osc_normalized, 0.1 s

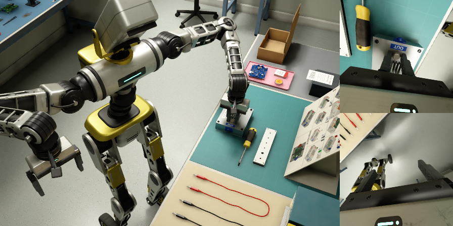R 310 -394 1199, 0 0 -100, 0 -100 0, 110. L 305 354 904, 0 -1 -100, -92 -39 0, 25. Base. Camera 936 -515 2005, -54 45 -71, 65 76 -2

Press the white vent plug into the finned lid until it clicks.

[0.000, 0.000, 0.000, 0.000, 0.000, 0.000, -1.00, 0.000, 0.000, 0.000, 0.000, 0.000, 0.000, 0.43, 0.000, 0.000, 0.000]
